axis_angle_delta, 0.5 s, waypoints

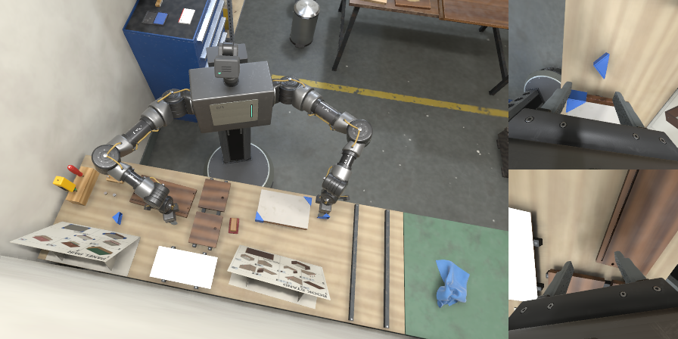R 485 -361 101, 0 0 -100, -99 -10 0, 76. L 557 362 116, 0 -1 -100, 94 -35 0, 76. Base. Camera 913 -45 1518, -39 7 -92, 15 99 1

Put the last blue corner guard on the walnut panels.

right position: -1.9 -11.3 -1.2; rotation: -0.05 -0.02 -1.00 5.7
left position: 1.1 1.0 -1.9; rotation: 0.00 0.00 1.00 36.8
base: 0.0 0.0 0.0
